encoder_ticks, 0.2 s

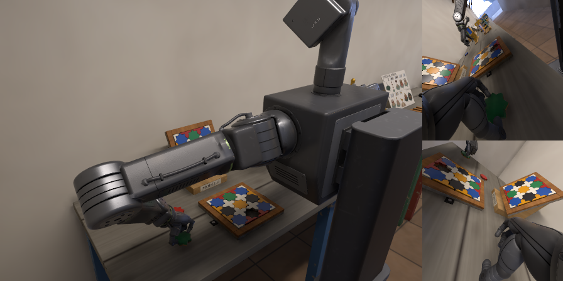R joints 65 74 -99 107 99 -30 -41, 423 -273 68, -1 0 -100, 51 86 0, 31, tips 13 9 92, 13 70 92, 6 36 62, -8 34 56, -18 33 50. L joints 66 86 -115 121 101 -22 -63, 293 274 39, 1 0 -100, -28 96 0, 27, tips 13 -13 91, 13 -67 91, 6 -36 57, -8 -34 51, -17 -33 46. Torso joints 802. Base. Camera -315 619 695, 73 -55 -41, -60 -80 0
2792,2891,925,3268,3176,1711,1583,31,13,9,92,13,70,92,6,36,62,-8,34,56,-18,33,50,2799,3023,742,3426,3202,1792,1330,27,13,-13,91,13,-67,91,6,-36,57,-8,-34,51,-17,-33,46,802,0,0,2048

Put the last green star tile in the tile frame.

2792,2890,926,3267,3178,1711,1581,31,13,10,92,13,70,91,6,36,63,-8,34,55,-17,33,50,2831,2967,713,3523,2842,1798,1750,12,13,-19,90,14,-60,90,6,-36,54,-8,-34,49,-17,-33,44,802,0,0,2048
